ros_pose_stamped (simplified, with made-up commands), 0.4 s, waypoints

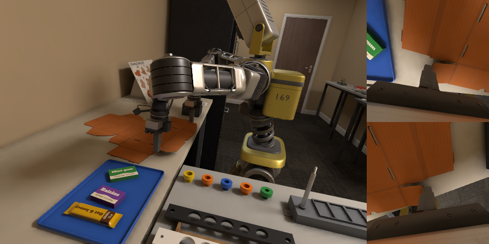R 325 -123 897, 0 -5 -100, -2 -100 5, 0. L 331 259 898, 0 5 -100, -2 -100 -5, 0. Base. Camera 7 909 1277, 31 -89 -34, -93 -36 9
right_pose: {position: {x: 0.3245, y: -0.1232, z: 0.8971}, orientation: {x: 1.000, y: -0.012, z: 0.000, w: 0.027}}
right_gripper: {position: 0.0000}
left_pose: {position: {x: 0.3309, y: 0.2588, z: 0.8975}, orientation: {x: -1.000, y: 0.009, z: 0.001, w: 0.024}}
left_gripper: {position: 0.0000}
base: {forward: 0.0000, left: 0.0000, turn_left: 0.000}

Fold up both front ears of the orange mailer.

right_pose: {position: {x: 0.3252, y: -0.1084, z: 0.9166}, orientation: {x: 1.000, y: -0.011, z: 0.001, w: 0.020}}
left_pose: {position: {x: 0.3310, y: 0.2445, z: 0.9177}, orientation: {x: -1.000, y: 0.010, z: 0.001, w: 0.017}}
left_gripper: {position: 0.0003}
